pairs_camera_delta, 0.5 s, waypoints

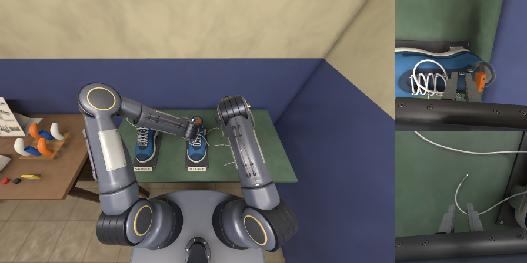R 175 -31 920, 0 59 81, -98 17 -12, 20. L -34 -10 781, 0 -2 100, 0 -100 -2, 13. Base. Head 0 54. Camera 803, 0 -59 -81

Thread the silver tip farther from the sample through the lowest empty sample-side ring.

R: position x=+5 y=+27 z=-5 rotation rx=+0.0 ry=+19.2 rz=+26.5 | L: position x=+0 y=+0 z=-1 | base forward=+0 left=+0 turn_left=+0.0 | head pan=-0.4 tilt=+0.0
